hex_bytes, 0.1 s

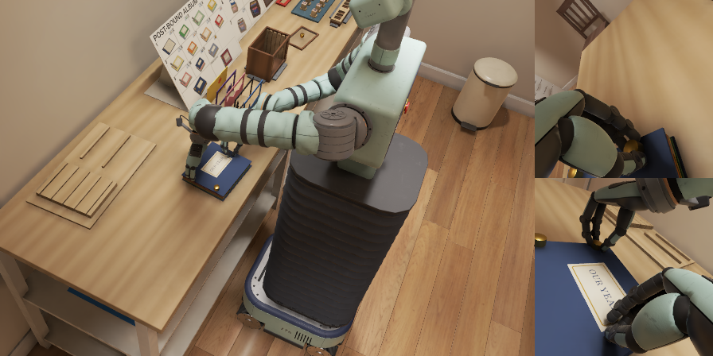R 27 1284 1166, -6 94 -34, -99 -9 -8, 2, tips 13 32 105, 20 47 106, 5 46 105. L -90 1284 1065, 0 100 0, 13 0 99, 9, tips 14 -27 105, 20 -48 105, 5 -49 105. Base. Camera 1322, 9 76 64, 99 -11 0

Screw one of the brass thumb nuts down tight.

800800800800800800E908008008008008008008008008008008048007FF7FA8B8FFF80B85982680D7D980D8007BF81A800800800
